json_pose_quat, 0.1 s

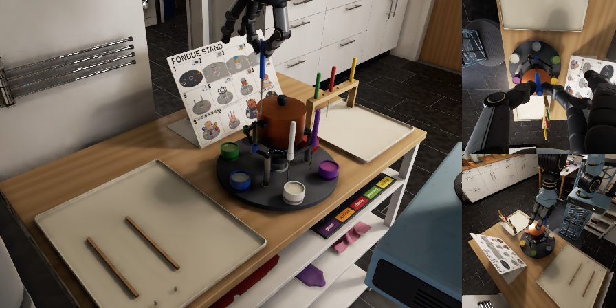R 614 -78 405, 6 -2 -100, 99 -12 6, 7, tips 0 -16 175, 30 95 176, 0 14 177, -30 103 174. Camera 71 637 727, 55 -61 -57, -74 -67 0
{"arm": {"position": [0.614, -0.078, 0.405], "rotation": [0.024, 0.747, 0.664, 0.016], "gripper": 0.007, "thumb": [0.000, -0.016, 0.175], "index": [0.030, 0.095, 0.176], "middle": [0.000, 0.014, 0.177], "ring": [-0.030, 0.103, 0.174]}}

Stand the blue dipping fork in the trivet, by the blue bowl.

{"arm": {"position": [0.616, -0.071, 0.359], "rotation": [0.023, 0.747, 0.665, 0.020], "gripper": 0.000, "thumb": [0.000, 0.004, 0.166], "middle": [0.000, -0.017, 0.161], "ring": [-0.030, 0.108, 0.170]}}
